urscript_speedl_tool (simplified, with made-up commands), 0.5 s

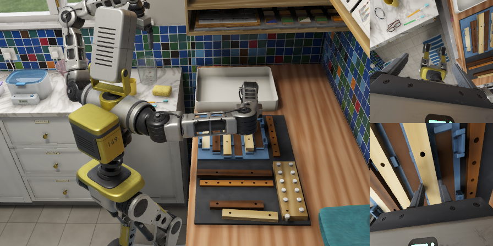R 221 1075 1363, 0 100 0, 100 0 -6, 32. L -228 705 1515, 0 100 0, 79 0 -62, 110. Base. Camera 1132, -3 60 80, 100 6 0

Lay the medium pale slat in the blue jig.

right: speedl(in_tool([0.001, -0.001, 0.028, 0.00, 0.00, 0.00]), a=5)
right: rq_move(255)
left: speedl(in_tool([0.000, 0.000, 0.000, 0.00, 0.00, 0.00]), a=5)
left: rq_move(0)
set_base([0.000, 0.000, 0.000])
